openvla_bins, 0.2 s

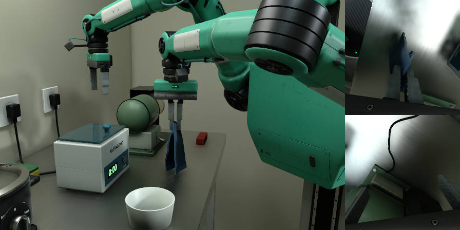R -251 -91 1063, -1 98 22, -51 -19 84, 110. L 7 27 833, -1 98 22, -100 -2 5, 7. Camera 351, 1 -98 -22

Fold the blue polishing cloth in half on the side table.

128 128 128 128 128 128 255 128 128 128 128 128 128 16
